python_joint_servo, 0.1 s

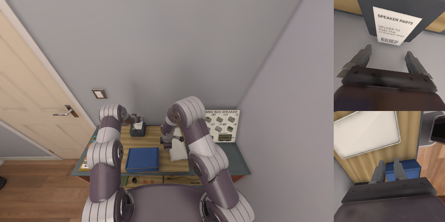R joints -30 51 -13 121 -4 19 -59, 402 -1 147, 4 0 -100, -100 -5 -4, 27. L joints 9 58 11 82 -22 -15 15, 669 263 135, 69 1 -72, -2 100 0, 94. Torso joints 804. Base. Camera 25 2 864, 72 0 -70, 0 -100 0
right.servo_j([-0.516, 0.896, -0.233, 2.108, -0.073, 0.334, -1.036])
right.gripper.move(0.027)
left.servo_j([0.155, 1.013, 0.187, 1.431, -0.376, -0.270, 0.264])
left.gripper.move(0.094)
torso.move(0.804)
base.move(0.000, 0.000, 0.000)

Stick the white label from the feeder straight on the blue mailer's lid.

right.servo_j([-0.515, 0.898, -0.233, 2.105, -0.072, 0.336, -1.037])
left.servo_j([0.151, 1.056, 0.174, 1.387, -0.386, -0.256, 0.278])
